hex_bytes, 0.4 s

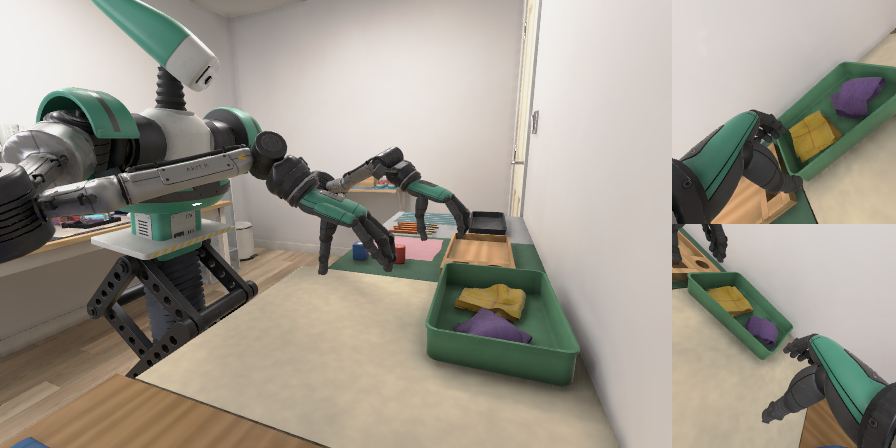R 24 189 527, 14 99 -2, 97 -14 -19, 94, tips 15 -8 124, 21 101 125, 4 101 125, -12 102 121, -27 98 106. L 239 207 764, 17 98 -13, -82 22 53, 72, tips 15 -3 125, 21 -90 126, 4 -90 126, -12 -90 122, -28 -92 108. Base. Camera 352, -1 22 97, 100 4 0

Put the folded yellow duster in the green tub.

800800800800800800065800800800800800800800800800800800800800800800803BD869076581783B3F7800800800800800800800800800800800800800800800800800800
